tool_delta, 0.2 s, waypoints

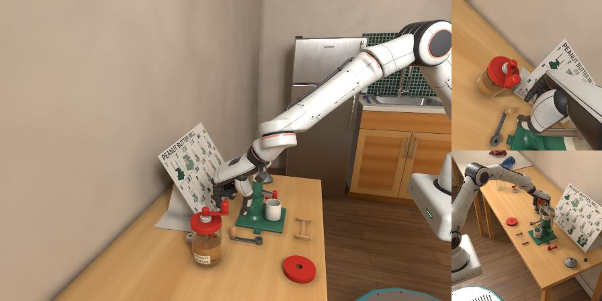R 17 461 745, 8 98 17, -93 1 37, 23, tips 21 35 177, 22 98 178, 9 61 105, -14 58 93, -30 56 84. Base. Camera 568, 0 34 94, 100 1 0

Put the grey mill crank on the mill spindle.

R506497515500501500499t500500500i500500500m500500500r500500500l500500500 B500500500
